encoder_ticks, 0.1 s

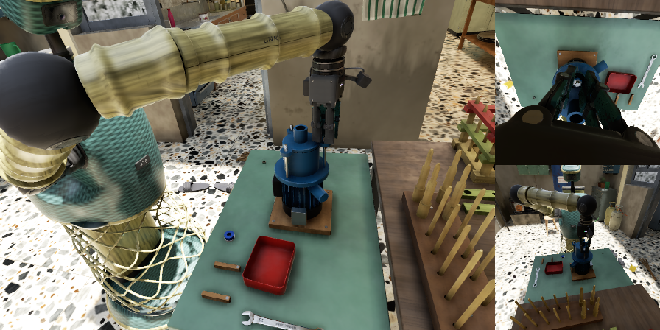R joints 120 14 74 81 -60 -88 -114, 772 90 267, 0 -1 -100, -8 -100 1, 18. Torso joints 445. Camera 891 -493 597, -42 71 -57, 89 43 -13
3415,2212,2888,2971,1365,1049,756,18,445

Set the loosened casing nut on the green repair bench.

3443,2203,2844,2973,1402,1078,1047,18,447
